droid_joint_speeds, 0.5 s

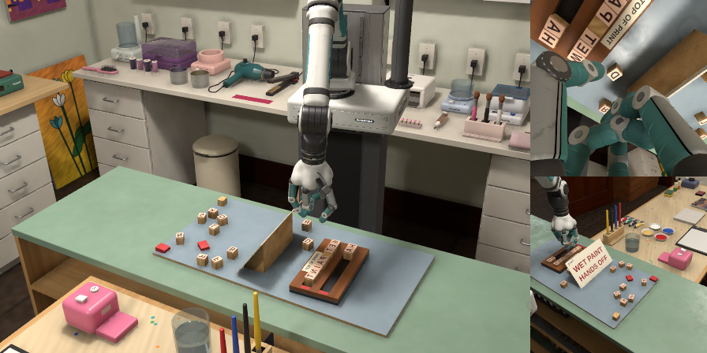R joints -12 30 110 -4 42 123, 547 91 142, -2 -5 -100, -32 -95 5, 29, tips 0 -36 146, -14 4 119, 9 13 147, -9 13 148, 20 7 91. Torso joints 723. Base. Camera 1795 496 927, -82 -34 -46, -37 93 -4

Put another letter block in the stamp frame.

[0.58, 0.04, -0.08, 0.07, 0.02, 0.08, 0.81, 0.000, 0.000, 0.000, 0.000, 0.000, 0.000, 0.000, 0.000, 0.000, 0.000, 0.000, 0.000, 0.000, 0.000, 0.000, 0.000, 0.000, 0.000, 0.000]
